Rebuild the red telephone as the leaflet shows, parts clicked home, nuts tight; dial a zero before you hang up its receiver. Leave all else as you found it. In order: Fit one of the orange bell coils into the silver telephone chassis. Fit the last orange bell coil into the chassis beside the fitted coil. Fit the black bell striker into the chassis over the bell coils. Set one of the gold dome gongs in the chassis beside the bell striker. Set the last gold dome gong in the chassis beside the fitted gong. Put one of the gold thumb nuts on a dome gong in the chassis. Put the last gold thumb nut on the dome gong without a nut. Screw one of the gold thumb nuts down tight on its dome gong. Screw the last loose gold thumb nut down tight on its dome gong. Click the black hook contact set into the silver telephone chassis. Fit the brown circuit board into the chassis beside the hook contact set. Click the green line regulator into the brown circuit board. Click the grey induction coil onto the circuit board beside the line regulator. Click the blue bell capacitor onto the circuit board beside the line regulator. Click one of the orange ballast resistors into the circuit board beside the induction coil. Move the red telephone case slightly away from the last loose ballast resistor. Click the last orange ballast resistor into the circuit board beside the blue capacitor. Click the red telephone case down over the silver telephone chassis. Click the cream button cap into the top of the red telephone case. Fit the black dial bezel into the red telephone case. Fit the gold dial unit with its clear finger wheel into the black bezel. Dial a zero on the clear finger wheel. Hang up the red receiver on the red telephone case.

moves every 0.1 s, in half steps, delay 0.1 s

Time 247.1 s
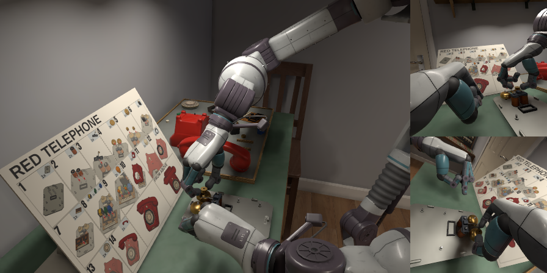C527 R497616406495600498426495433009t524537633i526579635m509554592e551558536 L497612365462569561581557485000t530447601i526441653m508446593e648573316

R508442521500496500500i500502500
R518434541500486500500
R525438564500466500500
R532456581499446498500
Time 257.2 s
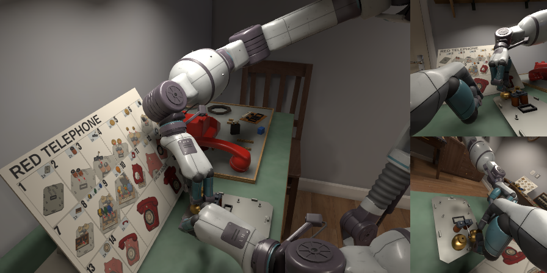C527 R494615392502600495547495412002t524541633i527572636m509555580e536544509 L497612365462569561581557485000t530447601i526441653m508446593e648573316

R500512500
Rt502504499i501496498m500501499
hold
hold
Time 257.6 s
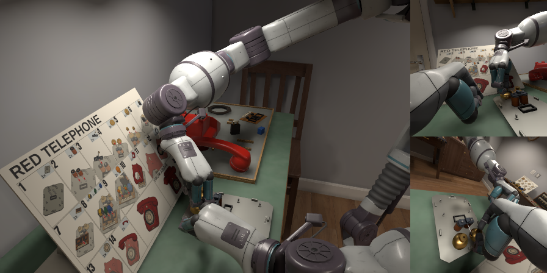C527 R494616392502600495547495412004t524540634i527573636m509556580e537544508 L497612365462569561581557485000t530447601i526441653m508446593e648573316

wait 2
Rt501503499i500497498
Rt500501500i500499500
Rt500499500i500501500
hold
Rt500499500i500501500
Rt500499500i500501500
Rt501497500i500503500
Rt501495500i500504500
Rt500497500i499504500m500500502
Rt499500500i499503500m500499507
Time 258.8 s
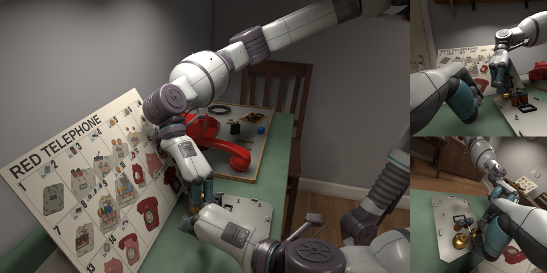C527 R494616392502600495547495412011t525535634i527577636m509556580e537544508 L497612365462569561581557485000t530447601i526441653m508446593e648573316

R500498500m500498509
R500484500m500499509
R500468500t500501500m500500506
R500462500m500501504
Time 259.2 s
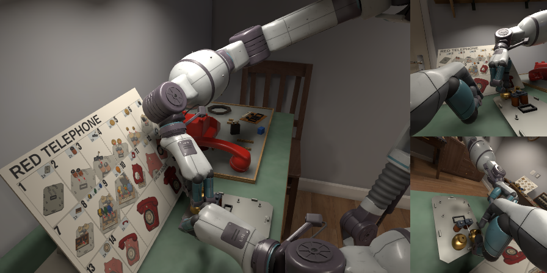C527 R494613392502600495547495412010t524537634i526579636m509554590e536543509 L497612365462569561581557485000t530447601i526441653m508446593e648573316

R501466502
R500478500
hold
hold
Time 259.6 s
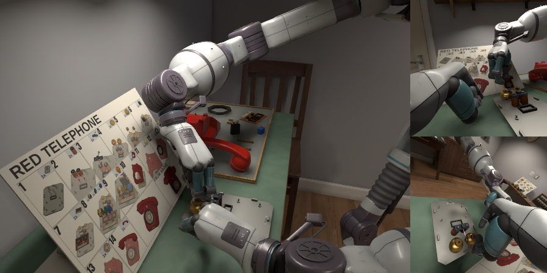C527 R494608392502600495547495412010t524537634i526579636m509555592e536541510 L497612365462569561581557485000t530447601i526441653m508446593e648573316

hold
R500496500
R500494500e497490502
hold
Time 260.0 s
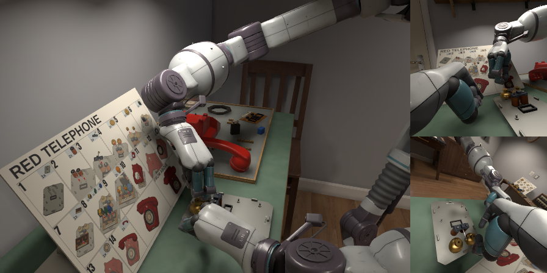C527 R494607392502600495547495412010t524537634i526579636m509555592e535540510 L497612365462569561581557485000t530447601i526441653m508446593e648573316

hold
hold
R500500500
hold
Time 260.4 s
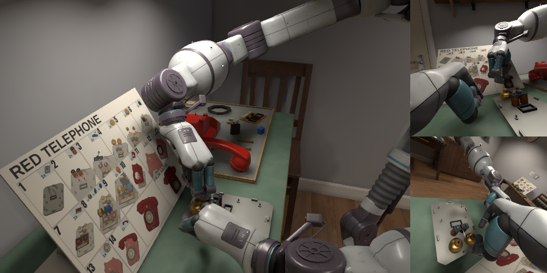C527 R494607392502600495547495412010t524537634i526579636m509555592e535540510 L497613365462569561581557485000t530447601i526441653m508446593e648573316

Rt500497504i500506506m499500505
Rt500483515i500521516m498506527
Rt501467520i504539519m498534553
Rt499458514i507541510m501562553
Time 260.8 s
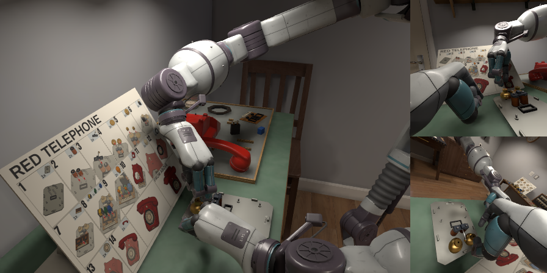C527 R494607392502600495547495412040t524521648i526602653m507561622e535540510 L497612365462569561581557485000t530447601i526441653m508446593e648573316

Rt499466504i504527501m502562533
Rt497481498i505512498m502544510
Rm501522501
hold
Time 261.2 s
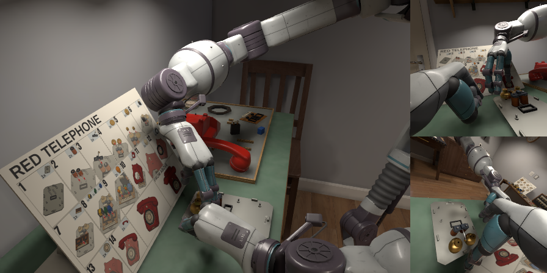C527 R494607392502600495547495412119t522487652i533629654m509627655e535540510 L497612365462569561581557485000t530447601i526441653m508446593e648573316

hold
Le501514512
Le505528526
Le504538536
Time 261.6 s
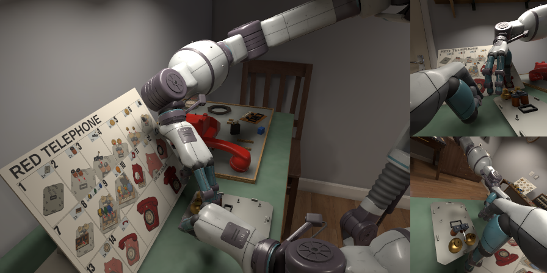C527 R494607392502600495547495412119t522487652i534628654m509630655e535540510 L497613366462569561581557485000t530447601i526441653m508446593e648576319

Le505538541
Le503540545
L499500498e502538546
Le501524532
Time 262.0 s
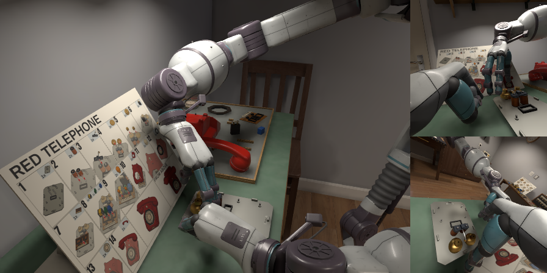C527 R494607392502600495547495412119t522487652i534628654m509630655e535540510 L497613365462569562581557485000t530447601i526441653m508446593e649584328

hold
hold
hold
hold
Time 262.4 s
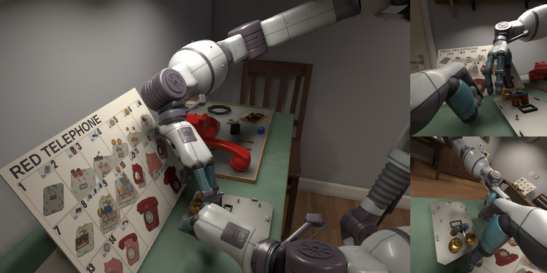C527 R494607392502600495547495412119t522487652i534628654m509630655e535540510 L497613365462569561581557485000t530447601i526441653m508446593e649585330

R500490503500498500500t500501500i500499500m500499499 L506486495
R501484504500494500500t500504501i500495500m500495499 L515474487499500498500
R504494505500492500500t500507501i500493500m500492500 L535468470492498496500
R505512504502492499500t500509501i500493499m500490500 L556472454484496495500
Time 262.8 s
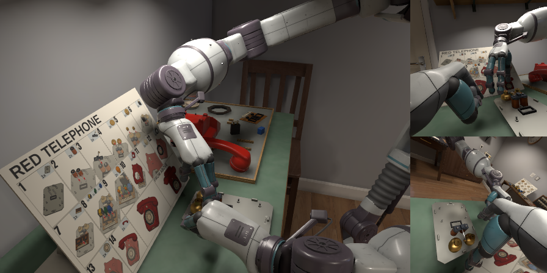C527 R494605393502600495550495413113t522490653i533621656m509626654e535539510 L501608362463572559582555484000t530447601i526441653m508446593e653583325

R503518500502494499500t500510500m500489500 L573478451476494491500
R502512499t499511500i500494499m500489500 L580484461471494487500
Rt499511500i500493500m500489501 L583490481471494487500
Rt500511500i500490500m500489500 L579498506472494489500
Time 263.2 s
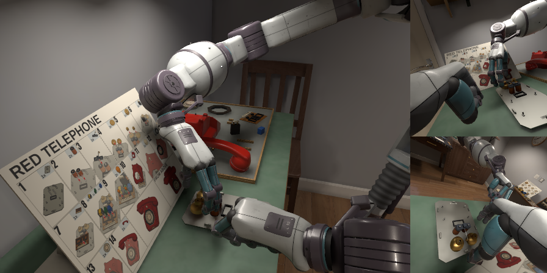C527 R495608393503600496552495415089t521504653i533613655m509612654e535541509 L518605353467585541587545478000t530447601i526441653m508446593e669570308

Rt500511500i500489500m500489500 L560502528476496491500
Rt500511500i500489500m500489500 L537504537480498493500
Rt500510500i500489500m500489500 L525506541482498493500
Rt500510500i500489500m500489500 L525510544482496493500
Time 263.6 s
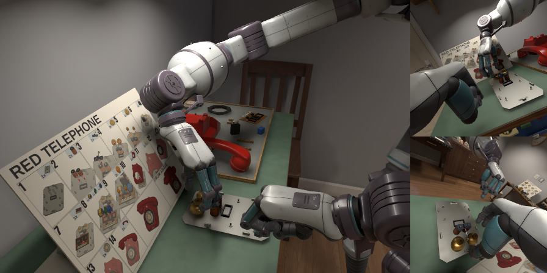C527 R495608393503600496552495415062t521517653i533599655m509598655e535541509 L528606360471592526590536474000t530447601i526441653m508446593e675567305

Rt500509500i500489500m500489500 L523516562478494491500
R500500500t500509500i500489500m500489500 L521522579474494492500
Rt500509500i500489500m500489500 L514526574480496493500
Rt500510500i500489500m500493500 L509530556488498497500
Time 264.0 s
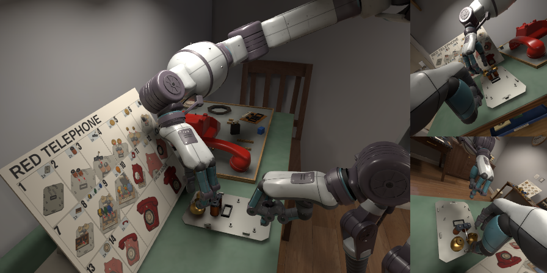C527 R495608393503600496552495415037t521528653i533585655m509584655e535541509 L533611374476596510593526473000t530447601i526441653m508446593e673576313

Rt500510500i500494500m500495500 L504528532
Rt500500499i500498500m500499500 L503524518
Rt500503499i500497499m500495499 L500516507
Rt500501500i500498500m500498500 L501510502
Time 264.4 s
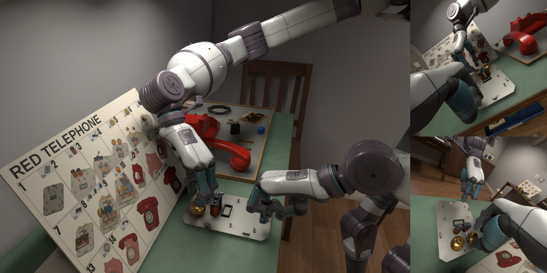C527 R495608393503600496552495415025t521534653i533579655m509580654e535541509 L533616378476597508593526472000t530447601i526441653m508446593e673580318

Rt500503501 L500506500
Rt500503500
Ri500499500m500498500
Rt500502500i500500499m500499500
Rm500501500
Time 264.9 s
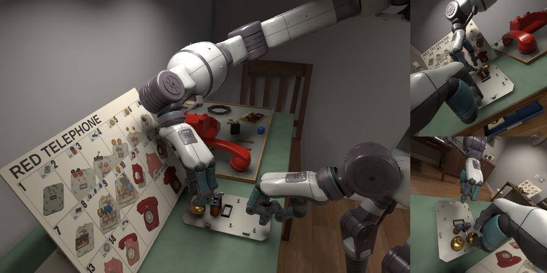C527 R495608393503600496552495415018t521538653i533577654m509577654e535541509 L533617379476597508593526472000t530447601i526441653m508446593e673581318

Ri500501500m500501500
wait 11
L500506500
L500514500
L501518502
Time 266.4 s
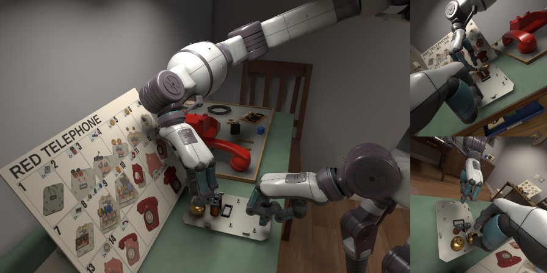C527 R495608393503600496552495415019t522538653i533578655m509578654e535541509 L533618378476597508593525472000t530447601i526441653m508446593e673581318

L501518502
L500516500
L500514500
L500514500
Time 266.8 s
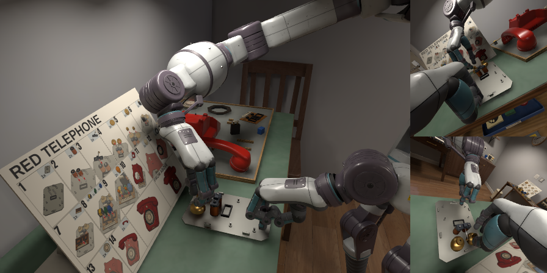C527 R495608393503600496552495415019t522538653i533578655m509578654e535540509 L533620379475597508592526472000t530447601i526441653m508446593e674581319

hold
L500514500i499497501
hold
R499502498
